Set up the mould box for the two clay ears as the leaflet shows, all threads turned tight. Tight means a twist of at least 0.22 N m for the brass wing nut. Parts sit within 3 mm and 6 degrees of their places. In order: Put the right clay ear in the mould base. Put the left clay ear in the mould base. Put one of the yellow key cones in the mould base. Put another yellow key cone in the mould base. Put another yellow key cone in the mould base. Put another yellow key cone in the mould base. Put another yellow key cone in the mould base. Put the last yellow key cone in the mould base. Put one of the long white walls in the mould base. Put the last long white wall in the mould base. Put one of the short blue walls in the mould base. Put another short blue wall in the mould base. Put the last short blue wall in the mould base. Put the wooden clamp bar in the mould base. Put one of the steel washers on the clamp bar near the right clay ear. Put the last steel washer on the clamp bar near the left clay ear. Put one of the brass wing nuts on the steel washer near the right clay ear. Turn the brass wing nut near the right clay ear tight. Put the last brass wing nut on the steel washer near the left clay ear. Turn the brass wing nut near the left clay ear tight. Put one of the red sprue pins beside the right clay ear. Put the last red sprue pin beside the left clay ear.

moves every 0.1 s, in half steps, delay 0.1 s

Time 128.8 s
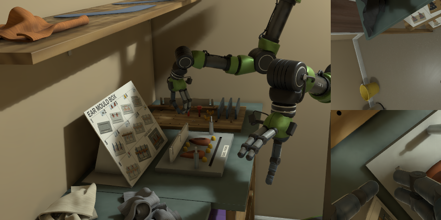C518 R510640678514598485568480430017t500483646i512517647m488517647e599593691 L549612479448569450550572548126t500575645i512426647m488426647e630582556

R516498636502546498500
R516500636502546498500
R518500636500546500500
R516500636500546500500
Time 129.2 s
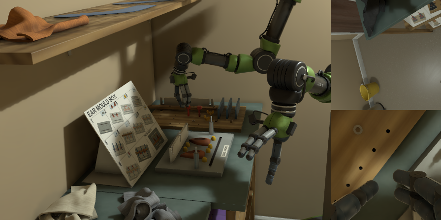C518 R513640703509598482544479413017t500483646i512517647m488517647e601594697 L549612479448569450550572548126t500575645i512426647m488426647e630582556

R519498634500544500500
R517498634502544500500
R519498634502546500500
R517500634502546500500
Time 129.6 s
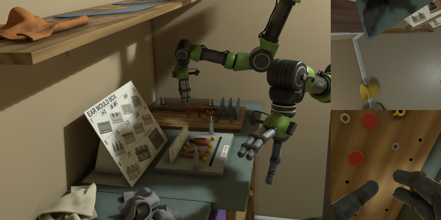C518 R515640723505598479523479405017t500483646i512517647m488517647e601594703 L549612479448569450550572548126t500575645i512426647m488426647e630582556

R519502634500546500500
R517504634500546500500
R517510632500544498500
R516518625502542498500
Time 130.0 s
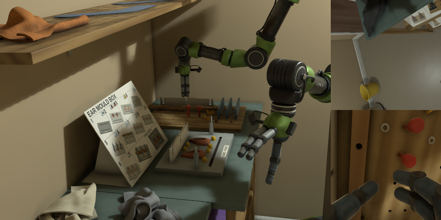C518 R518641748498598479494479403017t500483646i512517647m488517647e599592710 L549612479448569450550572548126t500575645i512426647m488426647e630582556

R515526601502534498500
R511534567502524500500
R505528536
hold
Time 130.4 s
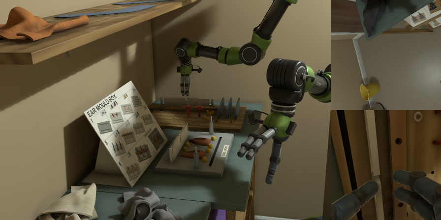C518 R520645764495598480476479405017t500483646i512517647m488517647e595589718 L549612479448569450550572548126t500575645i512426647m488426647e630582556

hold
hold
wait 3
R503500496
hold
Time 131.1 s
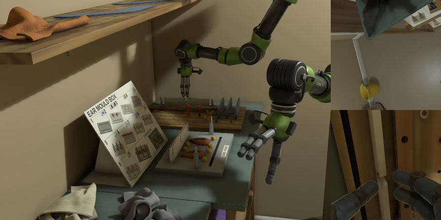C518 R520647765495598480475479405017t500483646i512517647m488517647e595588718 L549612479448569450550572548126t500575645i512426647m488426647e630582556

hold
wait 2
R502500500
R502506500500502500500
R502510500
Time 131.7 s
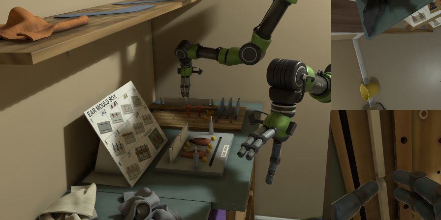C518 R520647764495598480475479405017t500483646i512517647m488517647e595589718 L549612479448569450550572548126t500575645i512426647m488426647e630582556

R502512500
R502510500
R502510500
R502512500
